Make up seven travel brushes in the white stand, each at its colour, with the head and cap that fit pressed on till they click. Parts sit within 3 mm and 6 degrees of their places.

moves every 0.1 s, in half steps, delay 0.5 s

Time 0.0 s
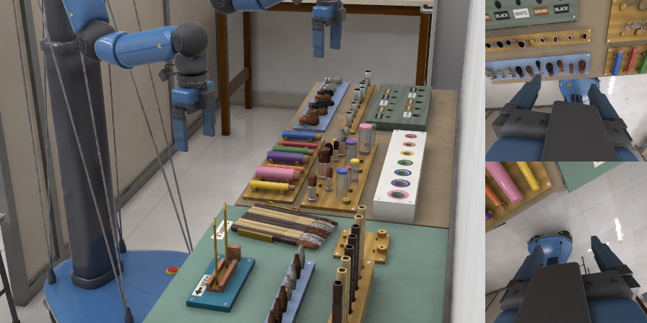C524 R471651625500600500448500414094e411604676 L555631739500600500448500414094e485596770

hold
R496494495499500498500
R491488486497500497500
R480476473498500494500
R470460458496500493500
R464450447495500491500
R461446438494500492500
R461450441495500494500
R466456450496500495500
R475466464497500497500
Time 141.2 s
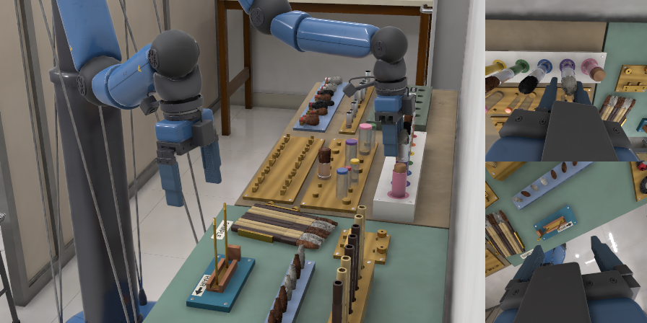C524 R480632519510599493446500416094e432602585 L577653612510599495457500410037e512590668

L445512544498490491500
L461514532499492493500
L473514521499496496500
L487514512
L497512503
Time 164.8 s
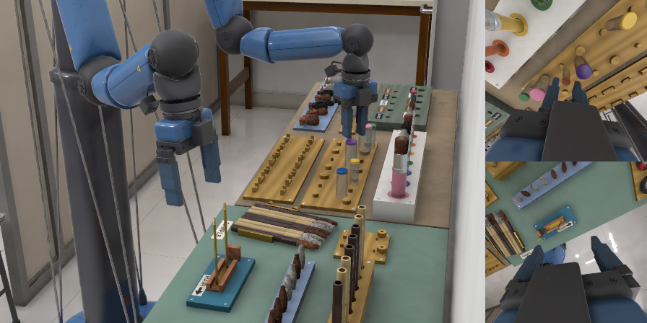C524 R479632520510599493446500416094e432602585 L564662659500600500409500459028e493607695

L500532500
L500522500500500500472
L500514500
L500510500
hold
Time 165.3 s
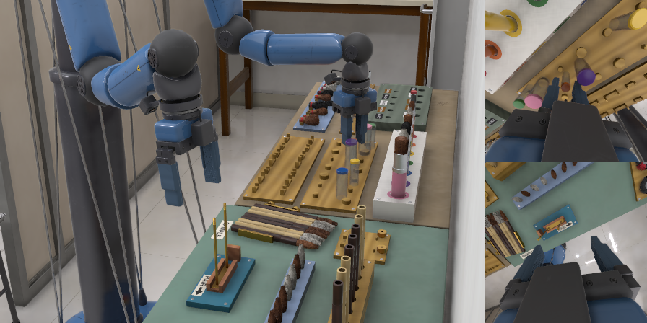C524 R479632520510599493446500416094e432602585 L564668659500600500409500459028e492607695

hold
hold
hold
hold
L501482501
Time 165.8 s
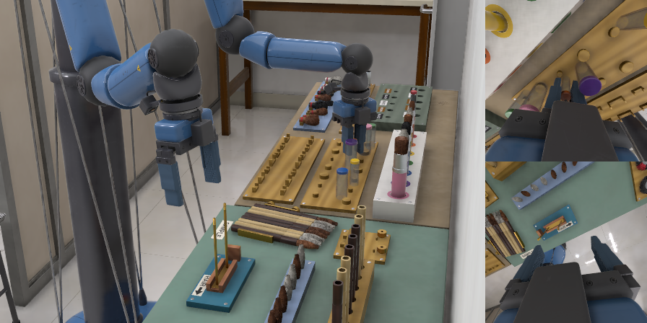C524 R479632520510599493446500416094e432602585 L564673659500600500409500459018e493607695

L504462502499498501500
L514436504499492501500
L525414504500486500500
L531400504500482500500
L537398505501482501500
L546404507501482501500
L556412509500480500500
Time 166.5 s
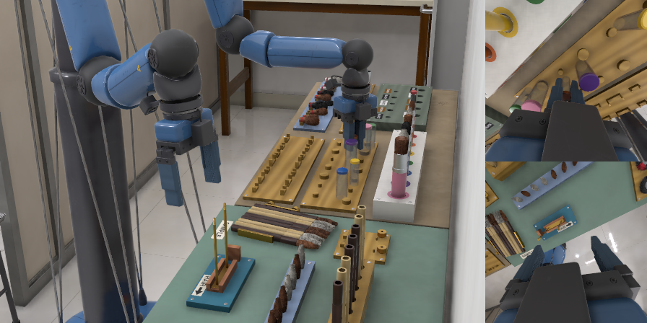C524 R479632520510599493446500416094e432602585 L564669659500600500409500458017e493607695

L573430512500480500500
L586450515500482500500
L584472513500486500500
L574490511501488499500
L553504509501490499500
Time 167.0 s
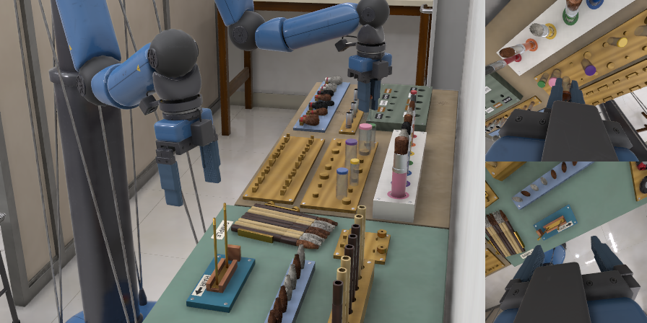C524 R479632520510599493445500416094e432602585 L574643661500600500417500445017e503603692

L531512504
L513514502499498499500
L503510500
L500506500
hold
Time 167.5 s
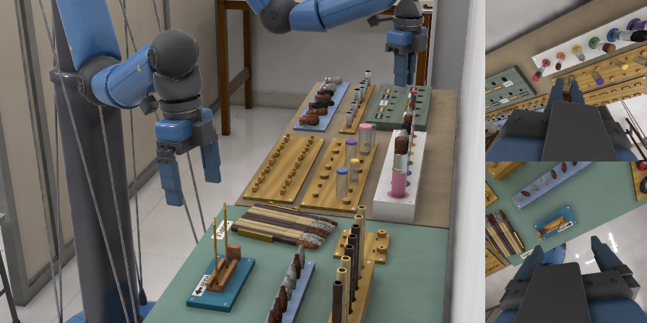C524 R479632520510599493446500416094e432602585 L595632664499600500426499432017e522592689

hold
hold
L499504501
L499508501
L500514500
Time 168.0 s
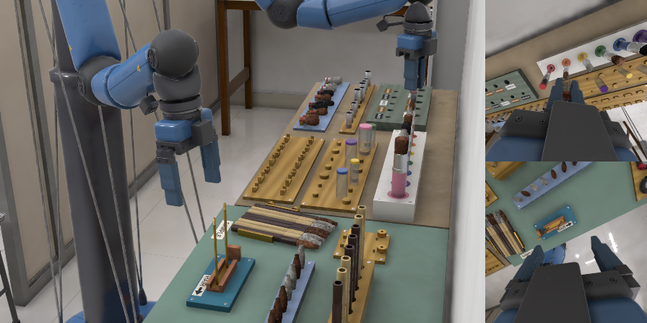C524 R479632520510599493446500416094e432602585 L599635665500600500428500430017e524590689

L500520500
L500530500
L500538500
L500540500
L497540500
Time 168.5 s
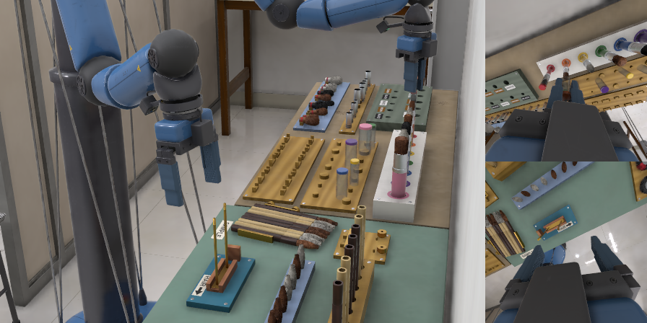C524 R479632520510599493446500416094e432602585 L599636665500600500428500430017e524590689

L497536500
L497530500
L496528501
L494536503
L493544504
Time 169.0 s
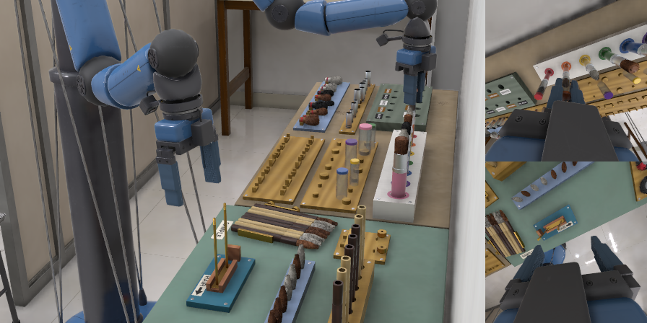C524 R479632520510599493446500416094e432602585 L599644665500600500428500430017e524591689

L494548503
L496550504501500504500
hold
hold
hold
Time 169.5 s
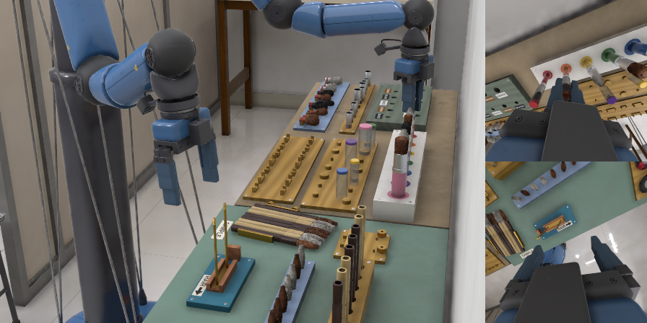C524 R478632520510599493446500416094e432602585 L599649665501600500428501430017e523591689

L497520503
L500512500
L501510501
hold
L499508501
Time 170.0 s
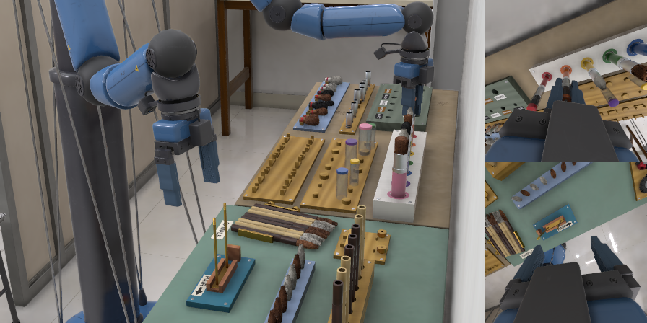C524 R479632520510599493446500416094e432602585 L599651665501600500428501430017e523591690

hold
hold
L499498501
L500488500
L500484500
